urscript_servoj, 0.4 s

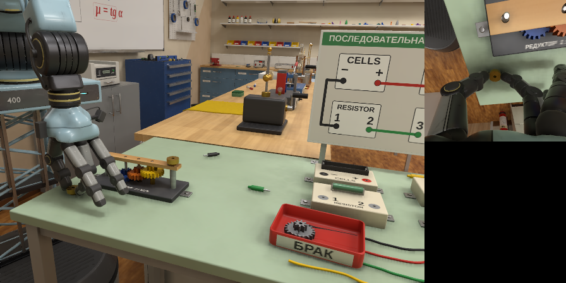R joints 17 32 8 122 -9 27 -12, 592 -95 845, -1 0 -100, 98 18 -1, 23, tips 0 -25 175, 30 120 161, 0 21 177, -30 120 161. Torso joints 475. Camera 1235 -385 1148, -62 73 -29, 76 65 3
servoj([0.2903, 0.5621, 0.1358, 2.1237, -0.1597, 0.4787, -0.2157])
rq_move(217)
set_thumb([0.000, -0.025, 0.175])
set_index([0.030, 0.120, 0.161])
set_middle([0.000, 0.021, 0.177])
set_ring([-0.030, 0.120, 0.161])
set_torso([0.475])

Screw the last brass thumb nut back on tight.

servoj([0.2989, 0.5231, 0.1462, 2.1220, -0.1494, 0.5190, -0.2247])
rq_move(242)
set_thumb([0.000, -0.016, 0.173])
set_index([0.030, 0.107, 0.169])
set_middle([0.000, 0.011, 0.174])
set_ring([-0.030, 0.107, 0.169])
